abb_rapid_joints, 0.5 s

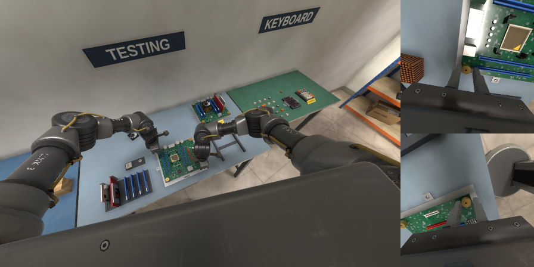R joints 57 11 -101 88 -70 -31 71, 388 -81 47, 0 0 -100, -100 -5 0, 27. L joints 70 12 -119 64 -53 -4 -116, 533 169 45, 0 0 -100, -99 -15 0, 27. Torso joints 930. Base. Camera 115 -14 813, 54 -11 -84, -20 -98 0
T_ROB_R: MoveAbsJ [57.0,11.3,-101.3,87.7,-70.3,-31.5,71.1], vmax, fine, tool0;
T_ROB_R: g_MoveTo 27.3;
T_ROB_L: MoveAbsJ [70.2,11.8,-118.9,63.7,-52.6,-4.2,-115.6], vmax, fine, tool0;
T_ROB_L: g_MoveTo 27.3;
Set_torso [929.8];
Set_base [0.0,0.0,0.0];

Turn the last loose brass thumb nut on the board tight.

T_ROB_R: MoveAbsJ [64.4,8.5,-115.0,89.0,-60.8,-25.0,8.3], vmax, fine, tool0;
T_ROB_L: MoveAbsJ [62.7,14.2,-99.3,59.2,-62.9,-14.4,-57.8], vmax, fine, tool0;
Set_base [0.2,0.0,0.0];
